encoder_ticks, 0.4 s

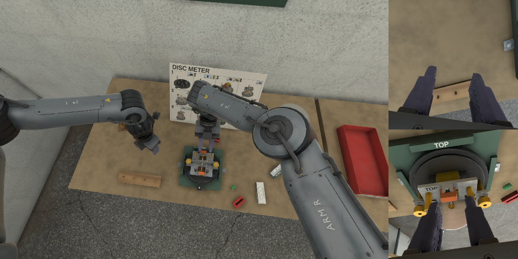R joints 86 -12 -133 47 -72 50 -35, 452 -11 134, -50 -2 -87, 5 -100 0, 33. L joints 86 39 -113 103 -69 -6 -55, 423 218 135, -7 3 -100, -47 -88 1, 46. Torso joints 546. Base. Head 7 66. Camera 219 8 836, 40 5 -91, 12 -99 0
3022,1907,532,2578,1226,2621,1644,33,3031,2490,761,3223,1261,1985,1427,46,546,0,0,2048,2128,2799

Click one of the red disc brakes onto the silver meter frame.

3129,1974,517,2883,1241,2486,1471,49,2970,2297,811,2928,1236,2161,1815,46,547,0,0,2048,2128,2799
